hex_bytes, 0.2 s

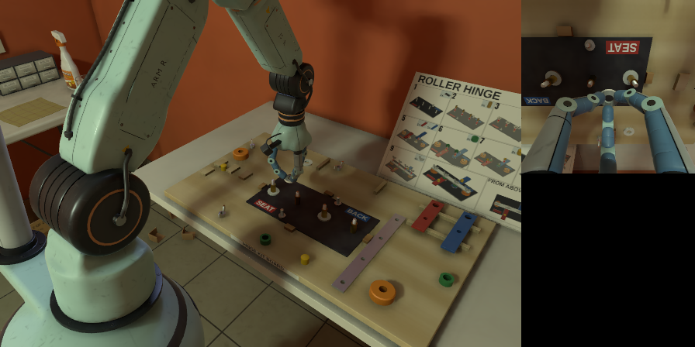R 56 555 789, 1 100 1, -32 0 95, 16, tips 0 -14 146, 16 9 146, -14 8 147. Base. Camera 650, -2 57 82, 100 4 0

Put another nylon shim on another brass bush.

7E76BE86A800800800FD5800800800800800800800800800800800800
